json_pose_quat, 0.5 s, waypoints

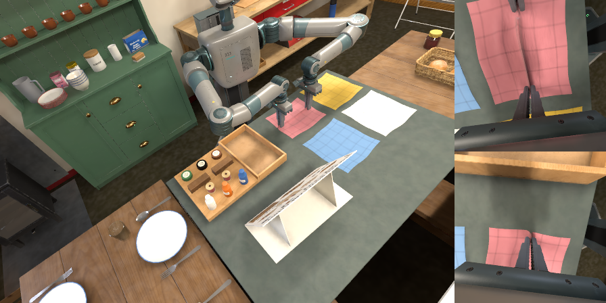R 435 47 14, 0 0 -100, -99 -12 0, 6. L 413 243 14, 0 0 -100, -99 -12 0, 5. Base. Camera 1268 -492 985, -64 16 -75, 44 88 -19
{"right": {"position": [0.435, 0.047, 0.014], "rotation": [0.000, 0.748, -0.663, -0.002], "gripper": 0.006}, "left": {"position": [0.413, 0.243, 0.014], "rotation": [0.001, -0.750, 0.662, -0.001], "gripper": 0.005}, "base": [0.000, 0.000, 0.000]}

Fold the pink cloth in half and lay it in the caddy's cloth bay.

{"right": {"position": [0.437, 0.047, 0.021], "rotation": [-0.002, 0.749, -0.663, 0.001], "gripper": 0.003}, "left": {"position": [0.414, 0.244, 0.021], "rotation": [0.000, -0.750, 0.662, 0.002], "gripper": 0.003}}
